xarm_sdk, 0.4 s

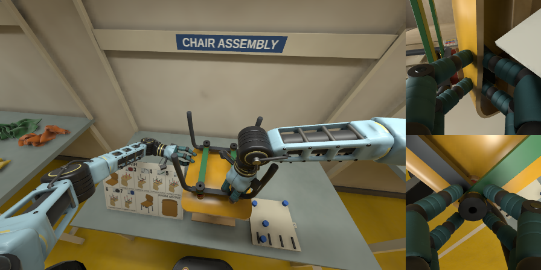R 340 -86 1058, 0 0 -100, 68 -73 -1, 21, tips 18 -19 132, 19 18 132, -19 19 131, -19 -19 132. L 511 88 979, -11 -98 -17, 10 16 -98, 1, tips 18 10 130, 19 -7 130, -19 -7 130, -19 11 130. Base. Camera 137 8 1502, 72 6 -70, 8 -100 0
right.set_servo_cartesian([340.2, -85.6, 1058.4, -179.7, 0.0, 43.2])
right.set_gripper_position(158)
right.move_thumb(18.5, -18.6, 132.0)
right.move_index(18.6, 18.4, 131.8)
right.move_middle(-18.6, 18.8, 131.4)
right.move_ring(-18.6, -18.7, 131.6)
left.set_servo_cartesian([511.4, 88.0, 978.7, -99.8, 4.7, 172.8])
left.set_gripper_position(5)
left.move_thumb(18.5, 9.9, 129.7)
left.move_index(18.6, -7.0, 130.2)
left.move_middle(-18.6, -6.6, 130.5)
left.move_ring(-18.6, 10.7, 129.9)
base.move(0.0, 0.0, 0.0)

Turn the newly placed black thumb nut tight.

right.set_servo_cartesian([339.3, -85.6, 1057.6, -180.0, -0.2, 57.1])
right.set_gripper_position(130)
right.move_thumb(18.3, -17.1, 131.5)
right.move_index(18.6, 16.5, 131.4)
right.move_middle(-18.6, 16.7, 131.2)
right.move_ring(-18.6, -16.6, 131.2)
left.set_servo_cartesian([511.5, 88.2, 979.0, -100.5, 4.8, 172.8])
left.set_gripper_position(0)
left.move_thumb(19.0, -15.1, 113.7)
left.move_index(17.6, 25.0, 109.2)
left.move_middle(-19.6, 26.5, 107.5)
left.move_ring(-19.6, -30.3, 91.9)
base.move(0.1, -0.1, 0.0)
